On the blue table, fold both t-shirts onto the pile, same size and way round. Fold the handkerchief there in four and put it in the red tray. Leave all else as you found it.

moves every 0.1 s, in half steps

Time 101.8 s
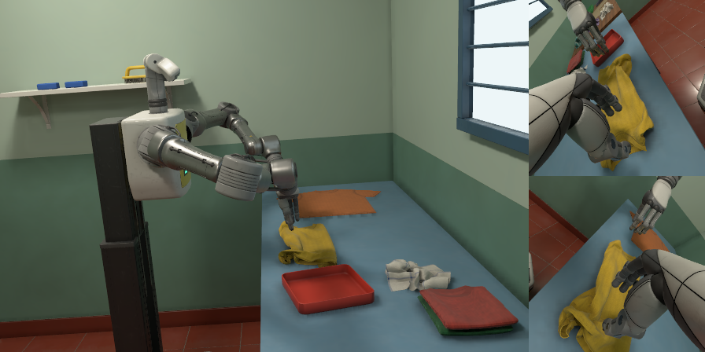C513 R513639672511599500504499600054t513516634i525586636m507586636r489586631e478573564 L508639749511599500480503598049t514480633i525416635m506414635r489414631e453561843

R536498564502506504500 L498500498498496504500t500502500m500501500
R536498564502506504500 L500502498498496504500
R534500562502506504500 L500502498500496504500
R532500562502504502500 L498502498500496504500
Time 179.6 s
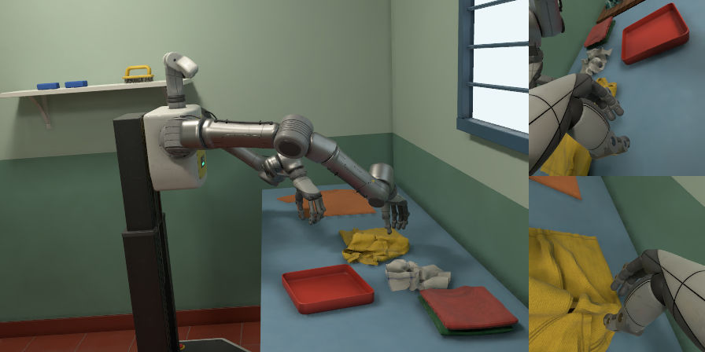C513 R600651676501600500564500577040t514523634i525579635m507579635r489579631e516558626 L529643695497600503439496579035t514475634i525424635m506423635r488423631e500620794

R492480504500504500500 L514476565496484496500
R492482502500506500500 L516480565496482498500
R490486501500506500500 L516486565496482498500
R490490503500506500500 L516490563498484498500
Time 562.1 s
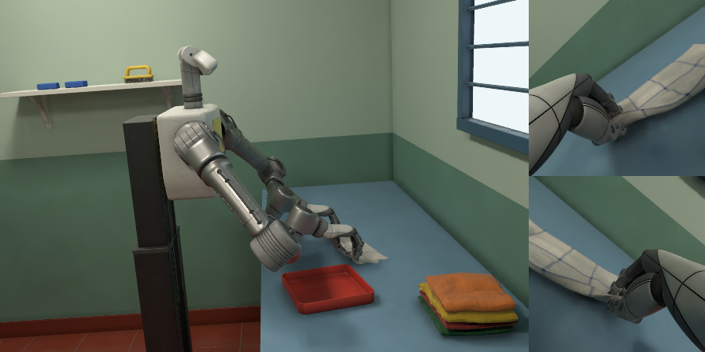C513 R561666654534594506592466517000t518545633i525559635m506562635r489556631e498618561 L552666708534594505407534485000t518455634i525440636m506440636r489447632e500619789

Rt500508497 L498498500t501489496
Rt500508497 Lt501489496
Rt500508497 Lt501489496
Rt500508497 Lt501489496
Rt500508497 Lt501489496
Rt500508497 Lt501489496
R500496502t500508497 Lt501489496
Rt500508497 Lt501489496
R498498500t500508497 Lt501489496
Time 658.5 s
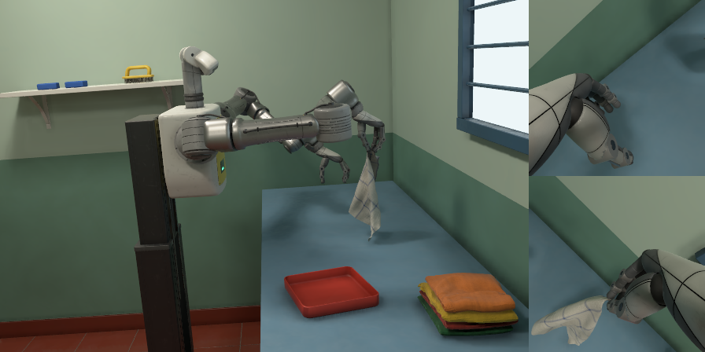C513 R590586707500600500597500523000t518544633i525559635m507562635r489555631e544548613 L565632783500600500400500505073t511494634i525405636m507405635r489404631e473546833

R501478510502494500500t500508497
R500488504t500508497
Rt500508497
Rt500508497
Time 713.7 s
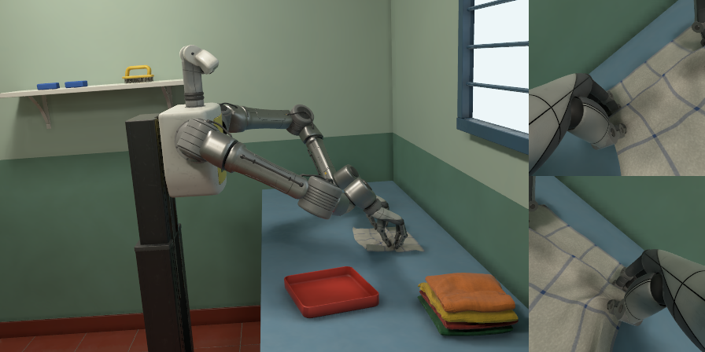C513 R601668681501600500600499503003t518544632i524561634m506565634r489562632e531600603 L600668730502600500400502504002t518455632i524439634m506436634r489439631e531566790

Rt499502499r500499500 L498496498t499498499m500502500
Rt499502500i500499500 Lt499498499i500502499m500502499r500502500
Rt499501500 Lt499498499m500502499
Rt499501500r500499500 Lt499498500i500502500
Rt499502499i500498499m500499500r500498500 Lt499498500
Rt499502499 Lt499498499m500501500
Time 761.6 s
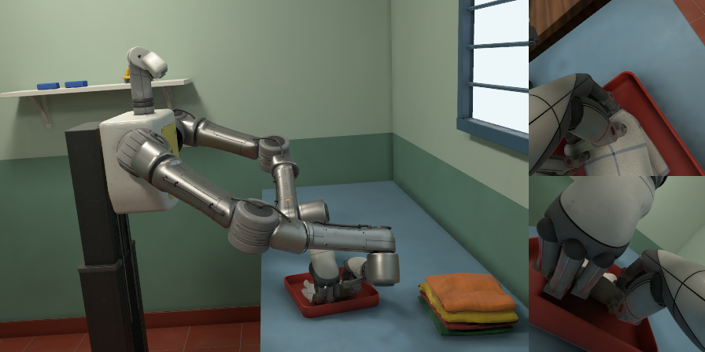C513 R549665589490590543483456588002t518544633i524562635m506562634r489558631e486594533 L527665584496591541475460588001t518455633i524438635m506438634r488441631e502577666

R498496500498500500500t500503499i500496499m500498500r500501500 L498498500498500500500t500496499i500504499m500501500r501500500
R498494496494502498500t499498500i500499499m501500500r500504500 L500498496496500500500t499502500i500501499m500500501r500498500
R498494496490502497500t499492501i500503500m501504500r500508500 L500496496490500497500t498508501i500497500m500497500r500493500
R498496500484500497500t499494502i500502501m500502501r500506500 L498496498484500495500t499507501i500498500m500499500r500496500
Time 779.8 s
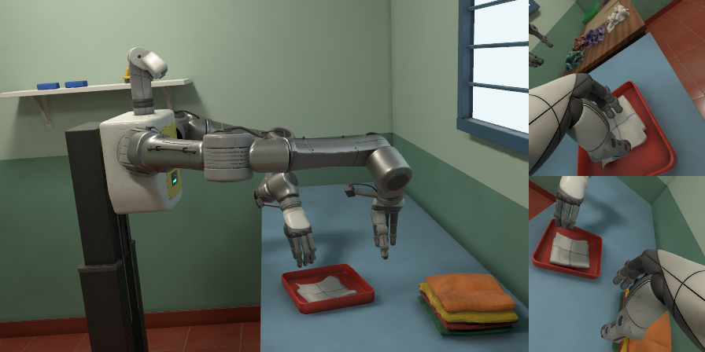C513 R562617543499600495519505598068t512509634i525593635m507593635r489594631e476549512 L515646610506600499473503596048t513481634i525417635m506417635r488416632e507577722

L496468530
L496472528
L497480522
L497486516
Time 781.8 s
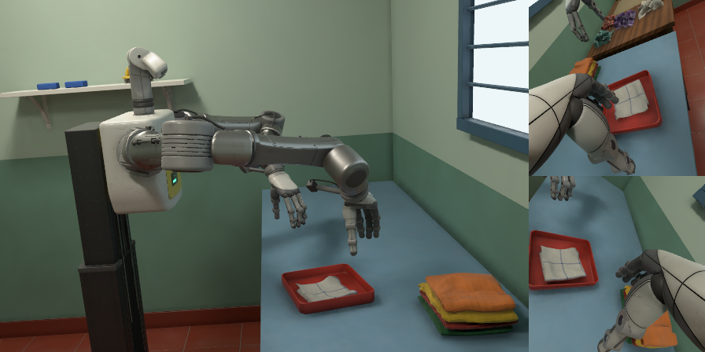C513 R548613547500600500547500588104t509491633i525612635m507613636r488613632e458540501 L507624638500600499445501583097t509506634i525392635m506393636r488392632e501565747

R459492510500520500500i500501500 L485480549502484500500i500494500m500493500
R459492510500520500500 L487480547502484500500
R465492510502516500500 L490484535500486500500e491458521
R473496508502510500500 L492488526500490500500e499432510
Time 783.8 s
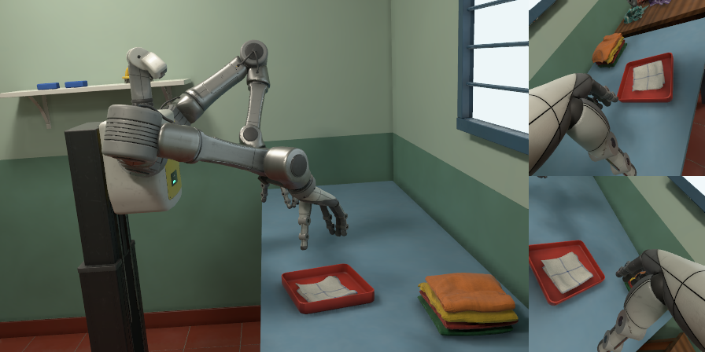C513 R525610551500600500574500567104t509490633i525612635m507613636r488613632e434532494 L502617661500600500423500564104t509510633i525390636m506387636r488387631e490500735

hold
hold
hold
hold
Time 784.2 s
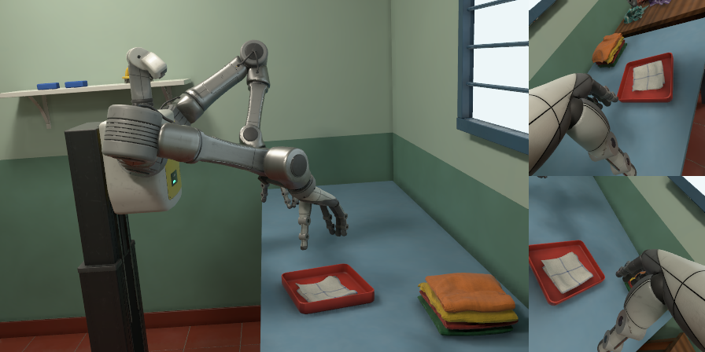C513 R526610551500600500574500567104t509490633i525612635m507613636r488613632e434532494 L502617661500600500423500564104t509510633i525390636m506387636r488387631e490500735

done
